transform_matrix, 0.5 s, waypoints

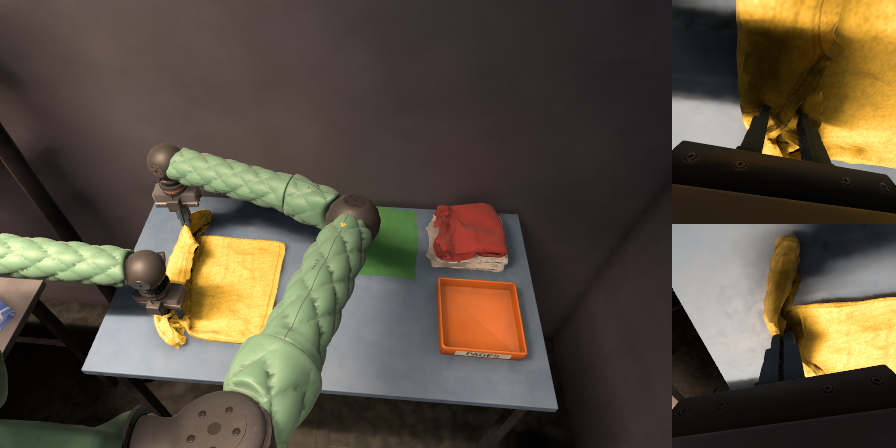R 807 -73 91, -8 2 -100, -14 -99 -1, 3. L 561 -33 24, 4 -1 -100, -28 -96 0, 34. Base. Camera -86 -366 1097, 63 -9 -77, -15 -99 -1
right matrix: 0.987 -0.137 -0.084 0.807 -0.136 -0.991 0.019 -0.073 -0.086 -0.007 -0.996 0.091; gripper: 0.003
left matrix: 0.961 -0.276 0.036 0.561 -0.276 -0.961 -0.008 -0.033 0.037 -0.002 -0.999 0.024; gripper: 0.034
base: 0.000 0.000 0.000

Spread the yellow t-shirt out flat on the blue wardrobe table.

right gripper: 0.005
left matrix: 0.960 -0.276 0.036 0.561 -0.276 -0.961 -0.008 -0.033 0.037 -0.003 -0.999 0.031; gripper: 0.044
